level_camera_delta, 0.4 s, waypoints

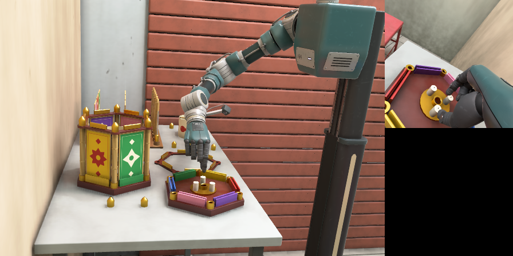R 65 436 1087, 10 97 -23, 4 -23 -97, 17, tips 15 25 124, 15 70 126, 7 44 74, -10 40 66, -22 39 60. Base. Camera 514, 2 28 96, 100 -7 0

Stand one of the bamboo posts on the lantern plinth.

R489451529503510500503t500497500i500502500m500500500r500500500l501501499 B500500500
